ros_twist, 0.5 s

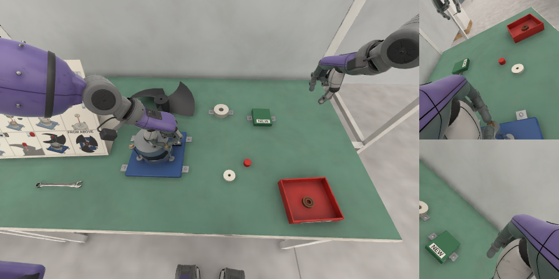R 530 -268 202, 0 0 -100, 97 23 0, 22, tips 15 21 124, 15 73 126, 7 43 74, -10 40 66. L 391 153 94, -7 3 -100, -39 92 5, 0, tips 17 -35 107, 19 -55 108, 6 -44 65, -10 -42 57. Base. Head 4 55. Camera 113 5 538, 57 4 -82, 8 -100 0

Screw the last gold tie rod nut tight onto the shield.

right_twist: {linear: {x: 0.000, y: 0.000, z: 0.000}, angular: {x: 0.00, y: 0.00, z: 0.00}}
right_gripper: {position: 0.022}
right_thumb: {thumb_x: 0.000, thumb_y: 0.000, thumb_z: 0.000}
right_index: {index_x: 0.000, index_y: 0.000, index_z: 0.000}
right_middle: {middle_x: 0.000, middle_y: 0.000, middle_z: 0.000}
right_ring: {ring_x: 0.000, ring_y: 0.000, ring_z: 0.000}
left_twist: {linear: {x: -0.004, y: -0.004, z: -0.001}, angular: {x: 0.00, y: 0.00, z: -1.65}}
left_gripper: {position: 0.000}
left_thumb: {thumb_x: 0.000, thumb_y: 0.000, thumb_z: 0.000}
left_index: {index_x: 0.000, index_y: 0.000, index_z: 0.000}
left_middle: {middle_x: 0.000, middle_y: 0.000, middle_z: 0.000}
left_ring: {ring_x: 0.000, ring_y: 0.000, ring_z: 0.000}
cmd_vel: {linear: {x: 0.000, y: 0.000}, angular: {z: 0.000}}
head: {pan: 0.00, tilt: 0.00}
